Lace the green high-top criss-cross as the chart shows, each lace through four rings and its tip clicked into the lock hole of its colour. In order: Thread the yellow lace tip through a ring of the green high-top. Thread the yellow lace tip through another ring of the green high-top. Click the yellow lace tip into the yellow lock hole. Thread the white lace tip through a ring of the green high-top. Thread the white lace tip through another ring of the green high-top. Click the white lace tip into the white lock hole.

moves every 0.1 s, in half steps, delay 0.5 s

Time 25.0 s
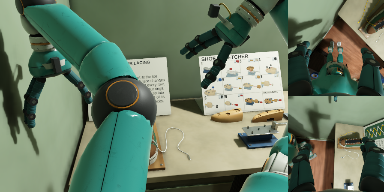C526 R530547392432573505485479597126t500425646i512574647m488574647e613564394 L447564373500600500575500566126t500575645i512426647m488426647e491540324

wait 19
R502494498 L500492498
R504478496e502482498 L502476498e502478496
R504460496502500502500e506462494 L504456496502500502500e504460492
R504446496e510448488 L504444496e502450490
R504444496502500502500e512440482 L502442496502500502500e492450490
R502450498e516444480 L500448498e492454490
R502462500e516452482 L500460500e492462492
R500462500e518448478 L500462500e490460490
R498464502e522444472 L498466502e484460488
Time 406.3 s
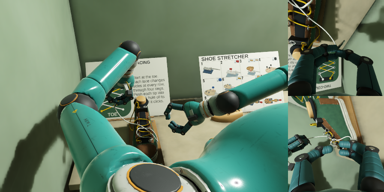C526 R515618438420550533546587481013t500484630i512515630m488514630e633568432 L468594452467590530412483455000t500508629i512496631m488498631e459562368

L524398524538470503500
L520426516538466495500
L512462506538462487500
L500508496532462477500t500497498
L492546486525464466500m500503498
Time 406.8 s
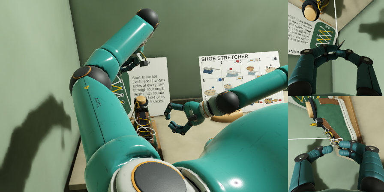C526 R515618438420550533546587481013t500484630i512515630m488514630e632568432 L475563460453575546428497431000t500508630i512496631m488498631e469547372

L486570480521464460500
L486576478519464458500m500502499
L486580476515464458500
L488580476511464460500
L490576478507460462500
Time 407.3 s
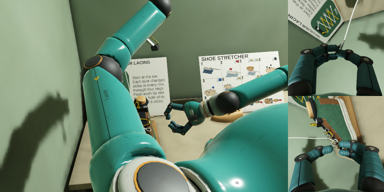C526 R515618438420550533546587481013t500484630i512515630m488514630e632568432 L477557460448569550459531414000t500508630i512496631m488498631e472548373

L490572480503456462500
L490572480499456464500e496542494
L492574478497456466500e496540492
L498578478497458466500
L508582482495460470500
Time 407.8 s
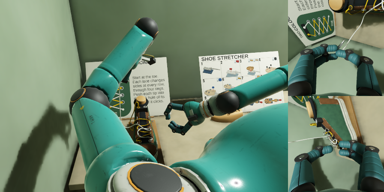C526 R515618438420550533546587481013t500484630i512515630m488514630e633568432 L474579454461581543507550414000t500508630i512496631m488498631e464566370

L524576488494468478500
L542560499496478486500
L550550505496484490500
L552544507496488492500
L538538509498492496500
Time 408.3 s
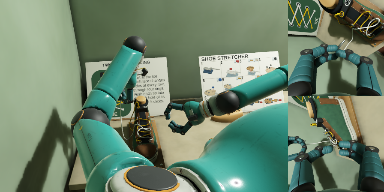C526 R515618438420550533546587481013t500484630i512515630m488514630e633568432 L473600448475593527556537426000t500508630i512496631m488498631e464579369

L522530512500498498500
L512520510
L508512506
L504506502500500500500
hold
